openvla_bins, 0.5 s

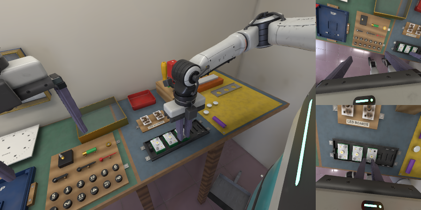R 98 115 548, 9 78 62, 89 -34 30, 20. L -222 86 294, 9 78 62, 66 -51 55, 128. Base. Camera 474, -9 -78 -62

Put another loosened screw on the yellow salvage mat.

127 123 124 128 128 128 0 128 128 128 128 128 128 255 128 128 128
